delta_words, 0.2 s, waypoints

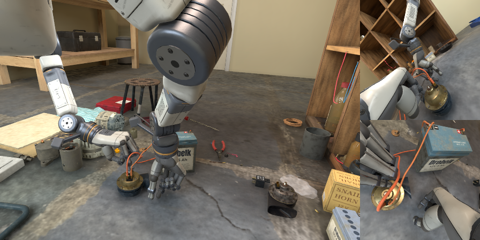R -50 409 471, -31 87 -37, 49 48 73, 10, tips 15 29 125, 15 64 125, 6 44 74, -10 40 66, -21 39 59. L -131 370 545, 54 83 -12, -81 55 18, 0, tips 21 -44 80, 18 -45 124, 6 -43 74, -10 -41 66, -22 -39 60. Camera 441, 1 37 93, 100 -4 0

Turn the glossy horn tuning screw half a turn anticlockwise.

R right 0 close 1t500500500i500500500m500500500l500500500 L left 1 up 5 ccw 3t500499500i499498500m500500500r500500500l500500501
